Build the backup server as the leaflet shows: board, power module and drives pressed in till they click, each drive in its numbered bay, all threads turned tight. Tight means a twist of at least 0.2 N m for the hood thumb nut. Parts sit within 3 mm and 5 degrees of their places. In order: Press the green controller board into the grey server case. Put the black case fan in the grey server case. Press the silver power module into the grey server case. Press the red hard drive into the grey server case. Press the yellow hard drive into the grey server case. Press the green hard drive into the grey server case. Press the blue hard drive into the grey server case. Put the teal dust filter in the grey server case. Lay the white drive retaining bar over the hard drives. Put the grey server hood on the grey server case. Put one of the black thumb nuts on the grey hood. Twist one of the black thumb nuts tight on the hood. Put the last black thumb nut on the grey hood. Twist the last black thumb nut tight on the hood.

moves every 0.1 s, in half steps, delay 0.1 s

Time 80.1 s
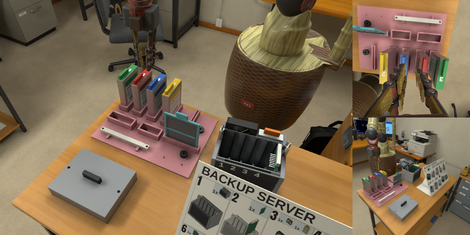C546 R476619429500600498406501534022e560490460

R467532522501518503500
R491534509
R504520500
R505504498
hold
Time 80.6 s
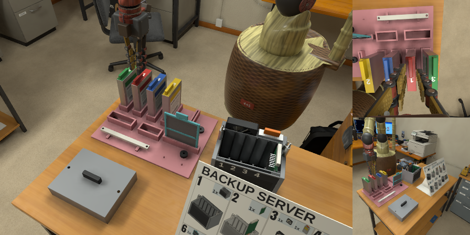C546 R470626433500600499410500544022e552495460

hold
hold
hold
hold
R505496498
hold
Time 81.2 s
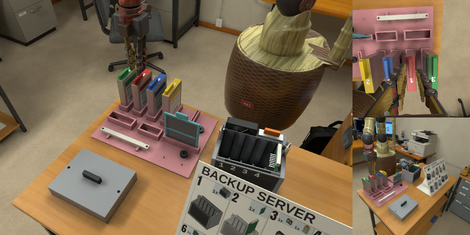C546 R470626433499600499410500544022e552495460

hold
hold
R504518502
R504538502
R504546500
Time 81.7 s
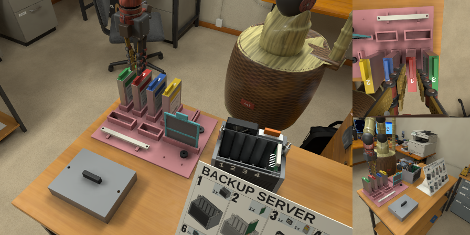C546 R470627433499600499410500544022e551495460

R503536499
R504518500
R504504502
hold
R504496502500500500478
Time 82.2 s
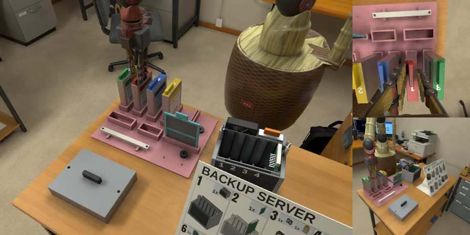C546 R470636433499600499410500544022e547498459

hold
R503496499
hold
hold
hold
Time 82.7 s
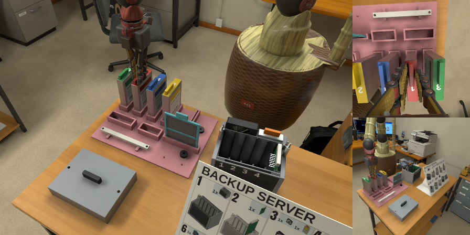C546 R471636433500600499410500544012e547499459

hold
hold
hold
hold
hold
